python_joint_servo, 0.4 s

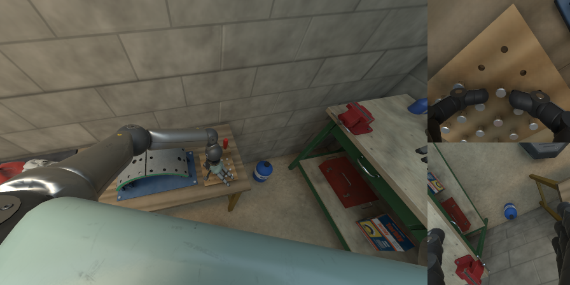R joints 134 -12 93 116 74 41 71, 358 -492 1359, 0 0 -100, 0 100 0, 126, tips 0 -75 145, 23 74 147, 0 74 147, -23 74 147. L joints 55 17 -94 73 -64 -27 29, 465 69 829, 0 -1 -100, 37 93 -1, 21, tips 0 20 129, 23 -103 129, 0 -18 131, -23 -103 129. Torso joints 937. Base. Head 10 56. Camera 126 11 1651, 55 10 -83, 17 -98 0
right.servo_j([2.333, -0.203, 1.626, 2.020, 1.300, 0.709, 1.247])
right.gripper.move(0.126)
right.move_thumb(0.000, -0.075, 0.145)
right.move_index(0.023, 0.074, 0.147)
right.move_middle(0.000, 0.074, 0.147)
right.move_ring(-0.023, 0.074, 0.147)
left.servo_j([0.958, 0.300, -1.641, 1.271, -1.118, -0.474, 0.501])
left.gripper.move(0.021)
left.move_thumb(0.000, 0.020, 0.129)
left.move_index(0.023, -0.103, 0.129)
left.move_middle(0.000, -0.018, 0.131)
left.move_ring(-0.023, -0.103, 0.129)
torso.move(0.937)
base.move(0.000, 0.000, 0.000)
head.move(0.174, 0.978)

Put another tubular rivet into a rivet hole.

left.servo_j([0.955, 0.302, -1.643, 1.265, -1.111, -0.472, 0.494])
left.gripper.move(0.007)
left.move_thumb(0.000, 0.014, 0.129)
left.move_middle(0.000, -0.010, 0.131)
head.move(0.172, 0.978)
